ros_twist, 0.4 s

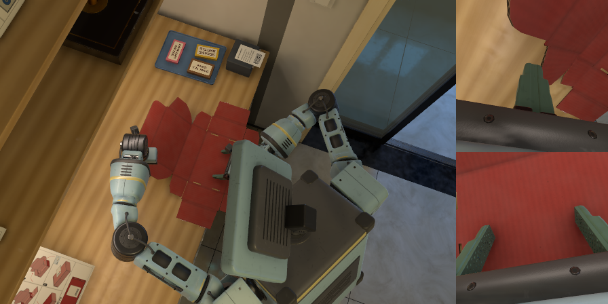R 449 -74 18, 53 32 -78, 52 -86 0, 99. L 598 169 140, -1 -2 -100, -64 -76 2, 0. Base. Camera 118 323 1591, 21 -27 -94, -65 -75 7

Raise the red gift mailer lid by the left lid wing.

right_twist: {linear: {x: 0.000, y: 0.000, z: 0.000}, angular: {x: 0.00, y: 0.00, z: 0.00}}
right_gripper: {position: 0.099}
left_twist: {linear: {x: -0.167, y: -0.096, z: 0.102}, angular: {x: 0.00, y: 0.00, z: 0.00}}
left_gripper: {position: 0.000}
cmd_vel: {linear: {x: 0.000, y: 0.000}, angular: {z: 0.000}}
